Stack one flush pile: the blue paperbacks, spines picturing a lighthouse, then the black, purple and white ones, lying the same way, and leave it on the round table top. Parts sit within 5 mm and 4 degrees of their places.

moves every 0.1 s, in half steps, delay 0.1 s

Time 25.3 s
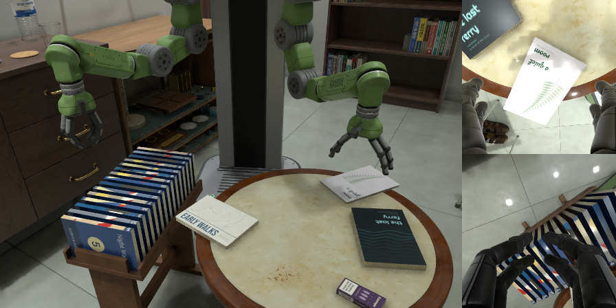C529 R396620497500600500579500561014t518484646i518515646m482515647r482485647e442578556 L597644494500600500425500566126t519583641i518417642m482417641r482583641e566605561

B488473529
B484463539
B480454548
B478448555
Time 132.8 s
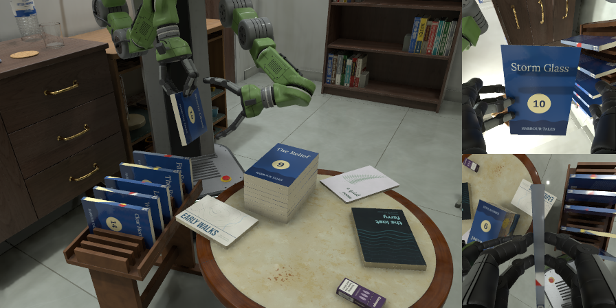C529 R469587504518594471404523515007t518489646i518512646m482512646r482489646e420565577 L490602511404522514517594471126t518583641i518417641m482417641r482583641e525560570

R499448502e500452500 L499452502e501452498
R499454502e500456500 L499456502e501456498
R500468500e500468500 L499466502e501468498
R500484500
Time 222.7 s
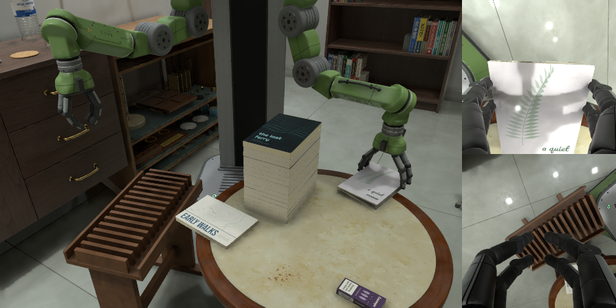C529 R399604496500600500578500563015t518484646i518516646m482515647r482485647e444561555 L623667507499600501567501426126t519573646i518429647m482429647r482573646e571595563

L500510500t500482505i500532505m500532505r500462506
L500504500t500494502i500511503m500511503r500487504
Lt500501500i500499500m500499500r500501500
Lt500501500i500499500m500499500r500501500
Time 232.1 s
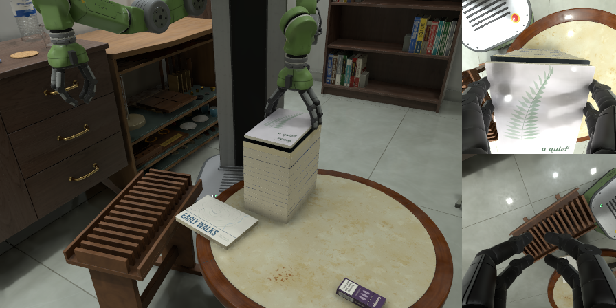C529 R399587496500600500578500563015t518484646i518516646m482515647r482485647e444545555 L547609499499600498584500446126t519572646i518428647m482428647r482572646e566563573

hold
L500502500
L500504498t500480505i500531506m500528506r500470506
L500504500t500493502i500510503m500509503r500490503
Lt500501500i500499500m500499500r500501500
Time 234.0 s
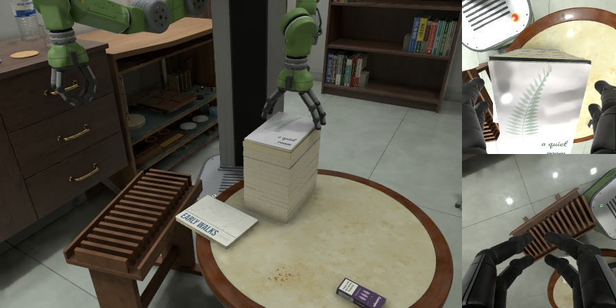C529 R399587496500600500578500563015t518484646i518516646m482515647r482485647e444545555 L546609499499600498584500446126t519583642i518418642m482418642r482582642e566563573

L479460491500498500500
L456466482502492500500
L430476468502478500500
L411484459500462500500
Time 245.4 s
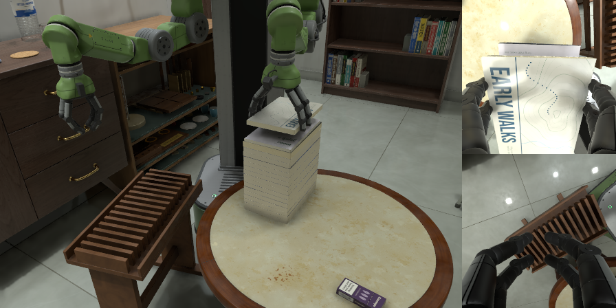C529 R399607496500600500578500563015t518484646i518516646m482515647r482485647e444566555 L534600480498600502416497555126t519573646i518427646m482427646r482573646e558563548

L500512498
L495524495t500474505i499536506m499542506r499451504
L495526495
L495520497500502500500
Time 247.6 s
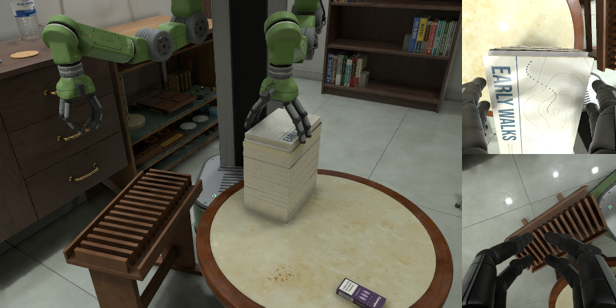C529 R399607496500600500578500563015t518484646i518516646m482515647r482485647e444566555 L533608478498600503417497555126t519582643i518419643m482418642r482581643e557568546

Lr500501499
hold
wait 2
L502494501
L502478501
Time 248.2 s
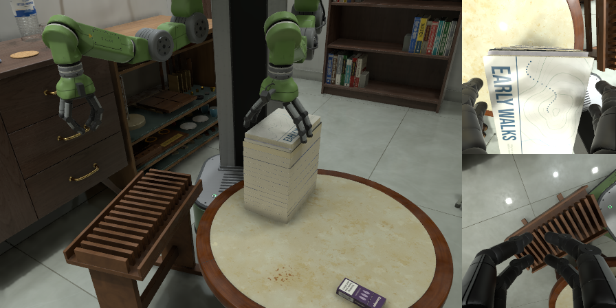C529 R399607496500600500578500563015t518484646i518516646m482515647r482485647e444566555 L533608478498600503417497555126t519584641i518417641m482417641r482583641e557568546

L500466502
L500474502
hold
hold
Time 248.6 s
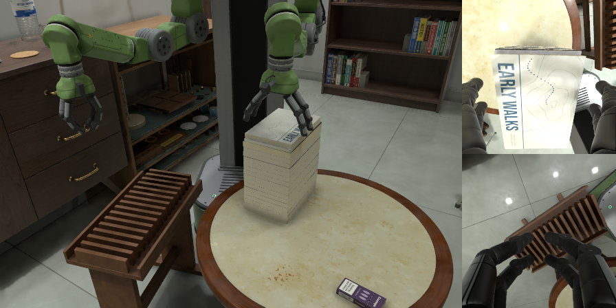C529 R399607496500600500578500563015t518484646i518516646m482515647r482485647e444566555 L533603478498600503417497555126t519584641i518417641m482417641r482583641e557564546

hold
R502494501e500490500 L500496502e499498496
R502484501e500480500 L500484502e500486498
R500470502e500470498 L502470501e500472498
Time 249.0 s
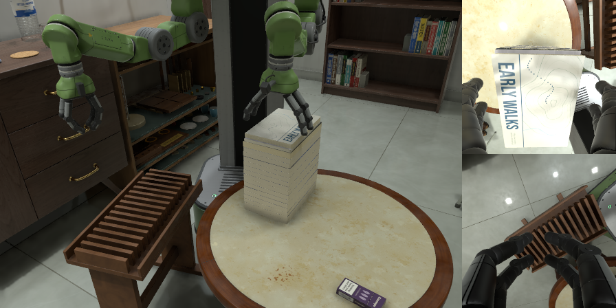C529 R399607496500600500578500563015t518484646i518516646m482515647r482485647e444565555 L533602478498600503417497555126t519584641i518417641m482417641r482583641e557564546

R500456500e500460498 L502458501e500460498
R500446502e500452498 L500448502e499450496
R502448501e500452498 L500448502e500450498
R502452501e500454498 L502454501e500454498
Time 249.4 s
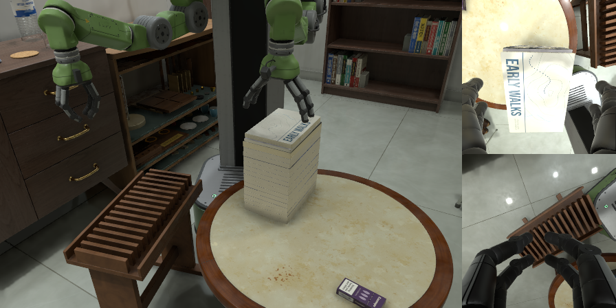C529 R399597496500600500578500563015t518484646i518516646m482515647r482485647e444557555 L533592478498600503417497555126t519584641i518417641m482417641r482583641e557555546

R500456502e500456498 L502456501e500456498
R500454502e500456498 L500454502e500456498
R500454502e500456498 L500454502e500456498
R502454501e500456498 L500456502e500458498
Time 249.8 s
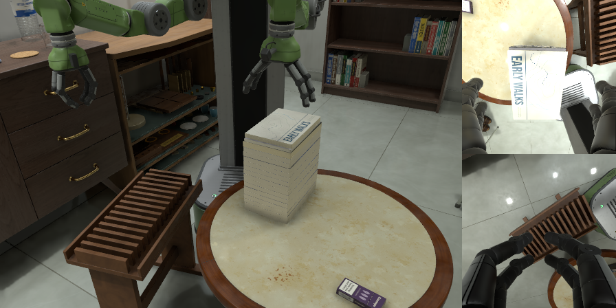C529 R399586496500600500578500563015t518484646i518516646m482515647r482485647e444544555 L533581478498600503417497555126t519584641i518417641m482417641r482583641e557543546

R502462501e500460500 L502462501e500462498
R502472501e502468500 L502474501e500470500
L502486501e500486498
Re500496500 L500496502e500496498
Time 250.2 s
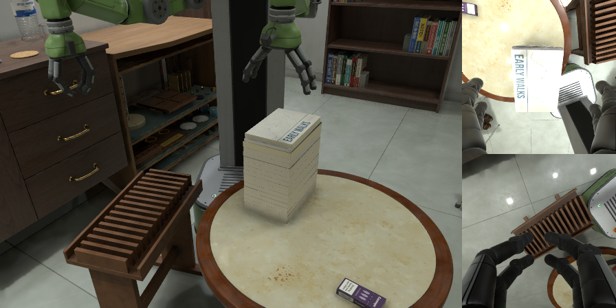C529 R399580496500600500578500563015t518484646i518516646m482515647r482485647e444538555 L533575478498600503417497555126t519584641i518417641m482417641r482583641e557537546

Le500498500
hold
L502498501
hold
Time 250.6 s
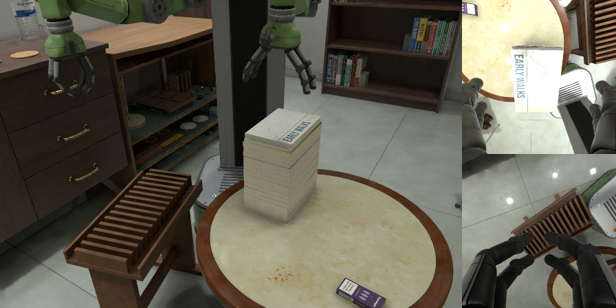C529 R399580496500600500578500563015t518484646i518516646m482515647r482485647e444537555 L533575478498600503417497555126t519584641i518417641m482417641r482583641e557536546

hold
hold
hold
hold
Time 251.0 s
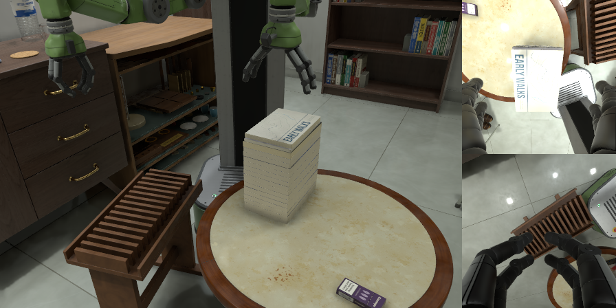C529 R399580496500600500578500563015t518484646i518516646m482515647r482485647e444537555 L533575478498600503417497555126t519584641i518417641m482417641r482583641e557536546

hold
hold
hold
hold
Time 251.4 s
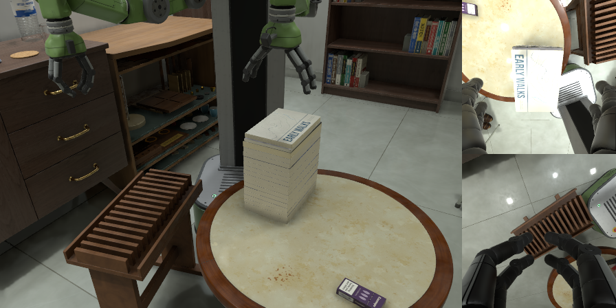C529 R399580496500600500578500563015t518484646i518516646m482515647r482485647e444537555 L533575478498600503417497555126t519584641i518417641m482417641r482583641e557536546

done
